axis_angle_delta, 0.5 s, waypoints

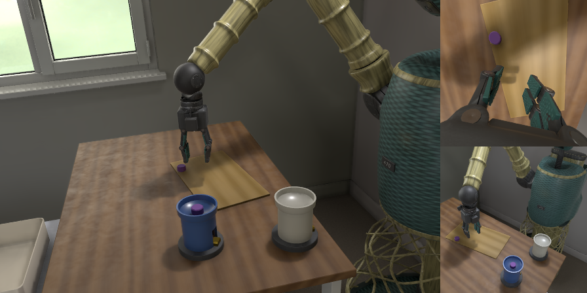R 725 -172 937, 0 0 -100, -96 29 0, 50. Camera 860 928 1451, -17 -90 -41, -97 21 -7

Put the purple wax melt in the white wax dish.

position: 4.3 -8.7 -3.4; rotation: 0.01 -0.88 -0.47 0.1; gripper: 4.8
